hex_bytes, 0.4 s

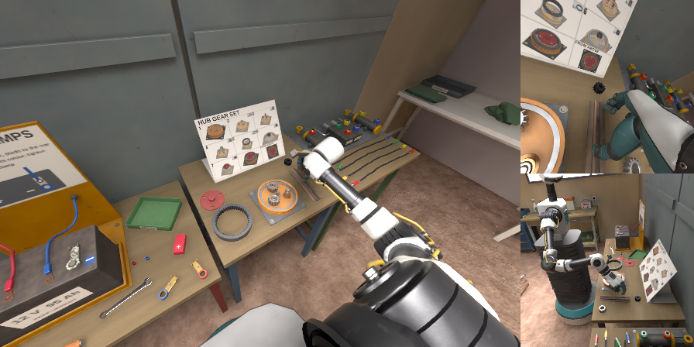R 200 581 572, -3 100 -1, -5 1 100, 67, tips 15 6 124, 24 88 126, 6 87 125, -10 40 66, -21 39 60. Base. Camera 648, 3 72 69, 100 -4 0

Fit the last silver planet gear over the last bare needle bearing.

6FC8468047E3830BA04DA800800800800800800800800800800800800800800800800800800
